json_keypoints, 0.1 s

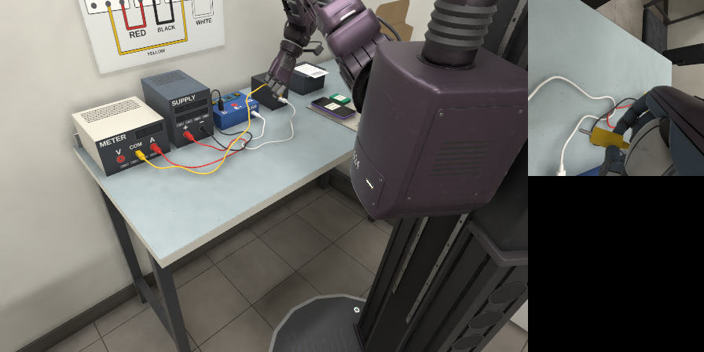R 191 -509 903, 37 -34 -86, 25 93 -27, 3, tips 14 27 90, 15 48 91, 6 38 53, -9 36 47, -18 35 43. Base. Camera 329 396 1322, -10 -78 -62, -99 11 2
{"arm": {"points": [147.4, -467.4, 1007.0, 188.3, -519.6, 906.4, 194.1, -497.9, 900.2], "thumb": [13.7, 26.8, 90.0], "index": [15.4, 47.6, 91.5], "middle": [5.7, 37.7, 53.1], "ring": [-8.7, 36.1, 47.3], "little": [-18.1, 34.8, 43.3]}, "base": [0.0, 0.0, 0.000]}

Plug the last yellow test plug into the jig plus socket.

{"arm": {"points": [171.5, -490.4, 1001.6, 229.7, -547.8, 913.2, 238.1, -530.0, 909.5], "thumb": [14.7, 35.8, 86.0], "index": [17.4, 39.6, 86.5], "ring": [-9.0, 35.7, 46.8], "little": [-18.1, 34.8, 42.3]}, "base": [0.1, -0.1, 0.000]}
